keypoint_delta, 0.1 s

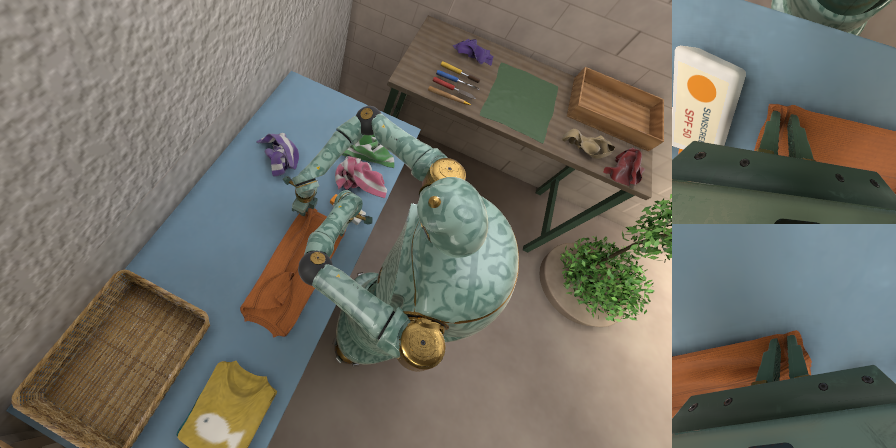R 11 1132 587, 1 100 0, 43 0 90, 12. L 152 1132 514, 0 100 0, -43 0 -90, 13. Base. Camera 1148, 11 90 43, 99 -12 0

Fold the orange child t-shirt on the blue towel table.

R500503498501499505497499496 L499502497501501505497501496 B500500500
